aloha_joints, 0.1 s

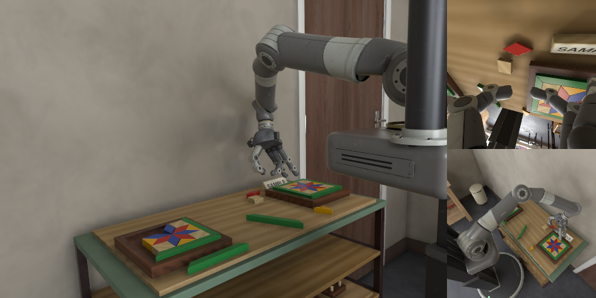R joints -21 69 -46 68 19 101 17, 655 9 904, -33 17 -93, 19 -95 -24, 32, tips 0 -29 158, 30 124 157, 0 26 160, -30 123 159. Torso joints 828. Base. Camera -400 635 1182, 91 -39 -14, -40 -92 -5
[-0.366, 1.212, -0.808, 1.193, 0.324, 1.761, 0.297, 0.21, 0.000, -0.029, 0.158, 0.030, 0.124, 0.157, 0.000, 0.026, 0.160, -0.030, 0.123, 0.159, 0.828, 0.000, 0.000, 0.000]

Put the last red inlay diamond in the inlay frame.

[-0.440, 1.207, -0.906, 1.330, 0.556, 1.658, 0.529, 0.21, 0.000, -0.030, 0.158, 0.030, 0.124, 0.157, 0.000, 0.026, 0.160, -0.030, 0.125, 0.156, 0.828, 0.000, 0.000, 0.000]
